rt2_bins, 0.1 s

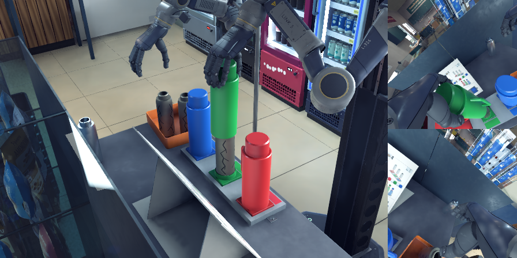R 565 -320 302, 0 0 -100, 100 4 0, 79, tips 15 0 124, 21 94 125, 4 93 125, -12 94 122, -28 94 107. L 464 -40 360, 0 0 -100, -100 -6 0, 69, tips 15 -5 125, 22 -89 125, 4 -88 125, -13 -83 122, -27 -81 111. Base. Camera 955 801 844, -35 -75 -55, -89 45 -6

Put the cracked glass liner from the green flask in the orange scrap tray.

0 123 141 127 128 128 139 45 128 128 128 128 128 128 128 128 128 128 128 128 128 128 128 128 129 138 128 128 114 113 128 128 128 128 128 128 128 128 128 128 128 128 128 128 128 128 128 128
